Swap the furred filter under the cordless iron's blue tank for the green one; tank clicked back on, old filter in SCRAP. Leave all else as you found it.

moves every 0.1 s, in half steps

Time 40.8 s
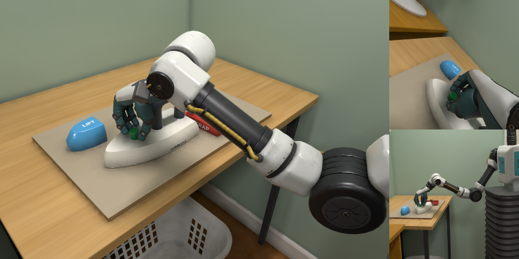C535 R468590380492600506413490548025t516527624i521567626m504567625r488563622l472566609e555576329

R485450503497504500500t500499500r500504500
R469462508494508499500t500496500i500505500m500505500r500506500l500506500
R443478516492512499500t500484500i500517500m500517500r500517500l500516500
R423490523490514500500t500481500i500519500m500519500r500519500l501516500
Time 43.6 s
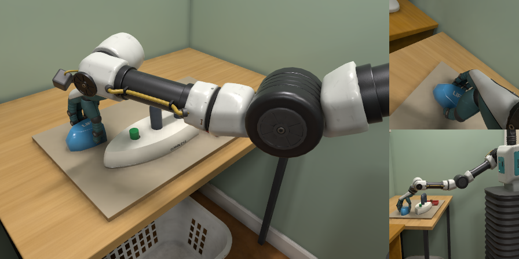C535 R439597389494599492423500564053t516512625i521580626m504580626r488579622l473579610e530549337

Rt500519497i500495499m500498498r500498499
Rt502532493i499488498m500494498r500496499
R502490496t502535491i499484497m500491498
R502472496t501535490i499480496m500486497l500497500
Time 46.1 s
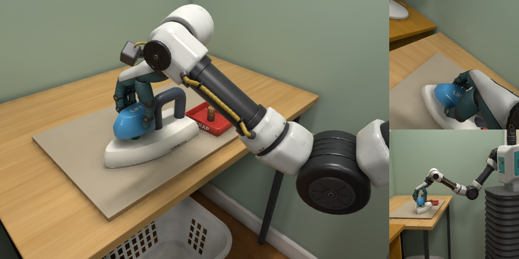C535 R469582382492599492423499563050t515515624i521579625m504580625r487580621l473576609e551572334

R500508497
R500508497
R500508497
R500508497t500531493i499484498m501489498r501496500
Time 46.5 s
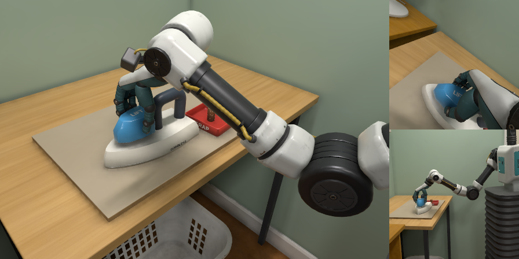C535 R468584382492599492423499563050t515515624i521579625m504580625r487580621l473576609e552573333

R502508499
R502508499
R502506499
R500502497
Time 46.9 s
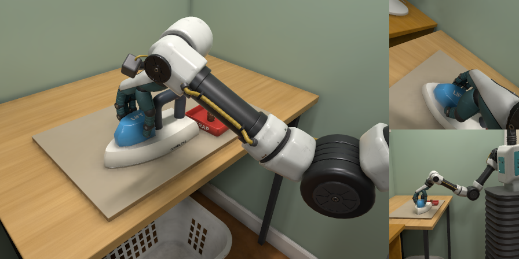C535 R468587382492599492423499563050t515515624i521579626m504580625r488580622l473576609e553573333

hold
hold
R502508496
R502514496
R502520496
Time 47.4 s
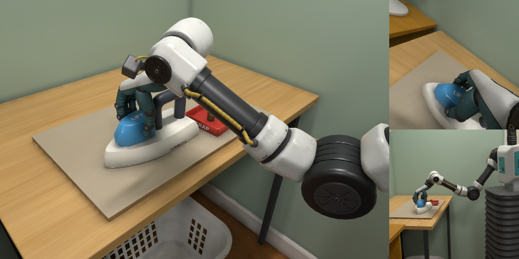C535 R468587382492599492423499563050t515515624i521579626m504580625r488580622l473576609e553573333

R500526497t501532492i499484497r500495499
R500532497t502533492i499483497
R503536498t503536491i499482497
R503536498t503537490m500489498
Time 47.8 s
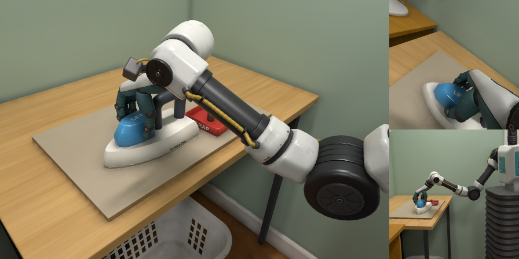C535 R468588382491599493423497563050t515515624i521579625m504580625r488580621l473576609e553574333

hold
hold
R502524496
R502510496
R502498496
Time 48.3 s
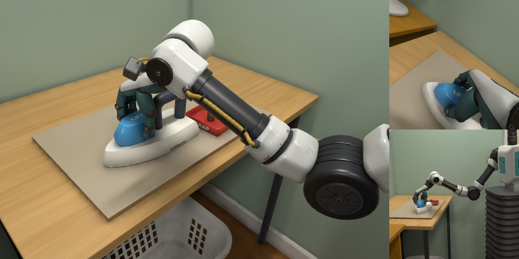C535 R468587382491599492423498563049t515515624i521579626m504580625r488580621l473576609e553573333

R502490496
R502488496t503535491
Rt502534491i500483497r500496500
Rt502532492i500484497m500490498
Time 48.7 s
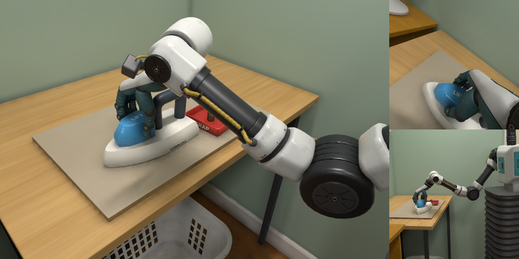C535 R468587382492599492423499563050t515515624i521580626m504580626r487580622l473576609e553573333

Rt502529493i500485497
Rt502527494i499486498m500490498
R502492496t502526494m501491498r501496500
R502496496t501520497i499490499m500493499r500497500
Rt500507500i500496500m500497500r500499500
Rt500499500i500501500m500501500r500501500l500501500
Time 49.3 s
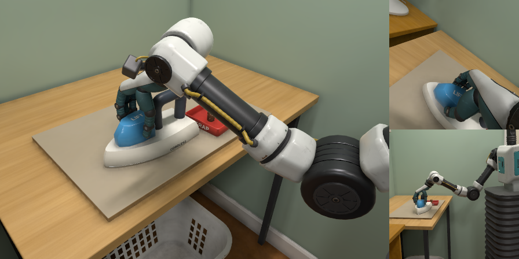C535 R468587382492599492423499563051t515515625i521581626m504581626r487581622l473576609e553573333

Rt500497500i500503500m500503500r500503500l500504500
Rt500495500i500505500m500505500r500505500l500506500
R500498497t500490499i500508499m500508499r500508500l500512500
Rt500494500i500504500m500504500r500504500l500509500
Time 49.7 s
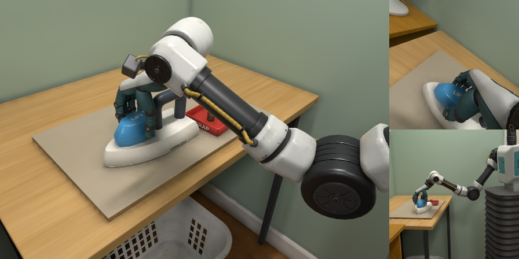C535 R469587382492599492423499563063t515509625i521586626m504587626r487586622l472584609e553573333

Rt500498500i500500499m500500499r500501500
R502494499i500498500
R502476499
R503456498t500501500
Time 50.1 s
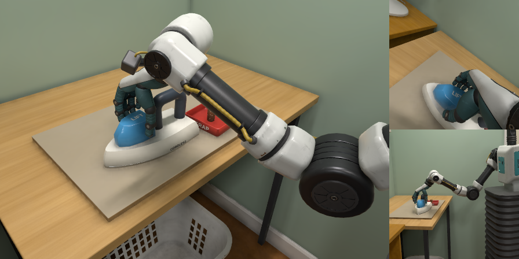C535 R468584382492599492423499563065t515507625i521587625m504587625r487588622l472589609e552573333

R504446495
R506440491503500500500t500494500i500506500m500506500r500506500l500504499
R516436481505502504500t500487500i500513500m500513500r500512500l500509497
R527432473506502508500l500509496
